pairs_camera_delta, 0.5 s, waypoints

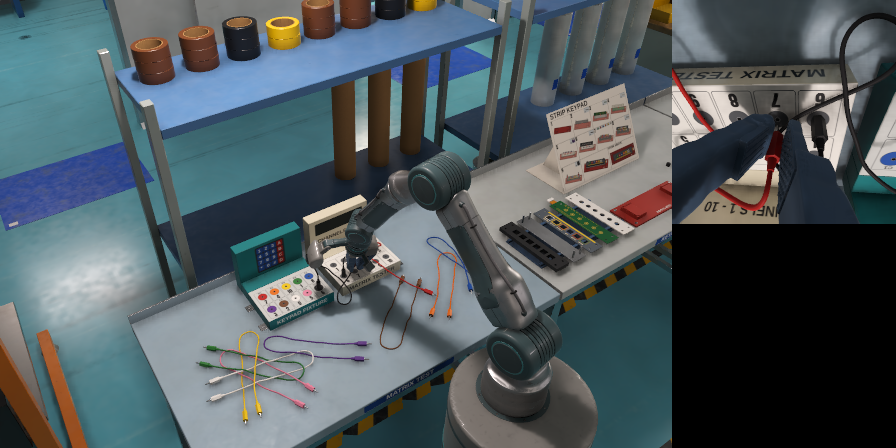R 51 128 1875, -7 49 87, -98 15 -16, 11. Base. Camera 1347, -3 -78 -63

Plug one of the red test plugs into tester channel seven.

position x=-14 y=-10 z=+14 grip=-11 | base forward=+0 left=+0 turn_left=+0.0
